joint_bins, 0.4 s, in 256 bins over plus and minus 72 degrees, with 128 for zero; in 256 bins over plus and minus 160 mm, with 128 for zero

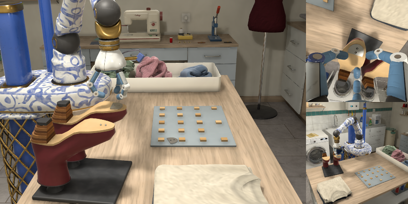R joints 51 31 -15 85 9 66 38, 307 -442 266, 0 1 -100, -26 -97 -1, 46, tips 0 -31 133, 27 15 133, -26 15 133. Torso joints 591. Base. Camera 463 -1462 637, -3 93 -36, 100 3 -2

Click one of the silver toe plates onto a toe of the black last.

127 130 128 129 128 125 129 79 128 129 128 127 128 128 128 128 128 128 128 128 128
